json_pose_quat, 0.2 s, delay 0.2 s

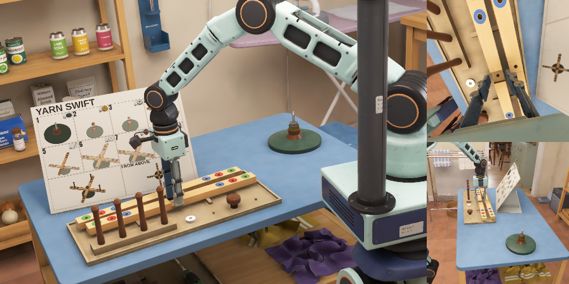R 433 440 870, 0 0 -100, 98 20 0, 43. Camera -1073 648 1677, 89 -19 -40, -25 -96 -9
{"arm": {"position": [0.433, 0.440, 0.870], "rotation": [0.000, 0.634, 0.773, 0.002], "gripper": 0.043}}

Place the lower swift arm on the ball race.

{"arm": {"position": [0.434, 0.441, 0.857], "rotation": [0.000, 0.634, 0.773, 0.003]}}
